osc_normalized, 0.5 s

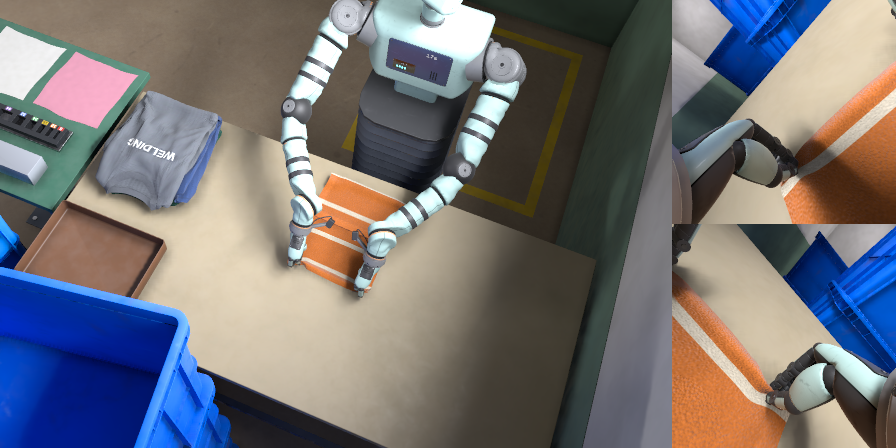R 641 -137 815, 0 1 -100, 100 0 0, 1, tips 14 27 105, 18 40 105, 3 41 105. L 648 67 814, 0 0 -100, -100 0 0, 0, tips 12 -34 104, 18 -38 104, 3 -42 105. Base. Camera 1431 209 2671, -45 -14 -88, -37 93 5

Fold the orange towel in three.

[0.004, -0.003, -0.002, 0.000, 0.000, 0.000, 1.00, 0.004, 0.050, -0.035, -0.001, -0.031, -0.027, -0.002, -0.021, -0.012, -0.002, -0.001, -0.009, 0.000, 0.000, 0.000, 1.00, -0.003, -0.013, -0.010, -0.001, 0.017, -0.008, 0.000, 0.007, -0.006, 0.000, 0.000, 0.000]
